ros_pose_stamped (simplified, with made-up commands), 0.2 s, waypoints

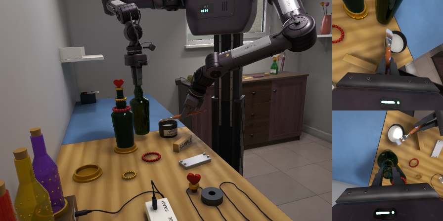R 330 -289 266, 0 0 -100, 39 92 0, 26. L 271 -106 109, -6 -52 -85, -95 -23 21, 10. Base. Camera 1203 327 429, -84 -47 -27, -47 88 -6
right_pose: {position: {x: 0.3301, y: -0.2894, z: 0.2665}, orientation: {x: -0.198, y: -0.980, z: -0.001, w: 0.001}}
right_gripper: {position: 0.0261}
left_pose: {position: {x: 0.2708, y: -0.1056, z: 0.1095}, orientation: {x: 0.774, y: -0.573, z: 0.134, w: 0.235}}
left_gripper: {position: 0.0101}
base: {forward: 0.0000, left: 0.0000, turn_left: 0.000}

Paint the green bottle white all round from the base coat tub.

right_pose: {position: {x: 0.3301, y: -0.2884, z: 0.2680}, orientation: {x: -0.198, y: -0.980, z: -0.001, w: 0.000}}
right_gripper: {position: 0.0000}
left_pose: {position: {x: 0.3138, y: -0.1132, z: 0.1023}, orientation: {x: 0.775, y: -0.549, z: 0.177, w: 0.256}}
left_gripper: {position: 0.0000}
base: {forward: 0.0000, left: 0.0001, turn_left: 0.000}
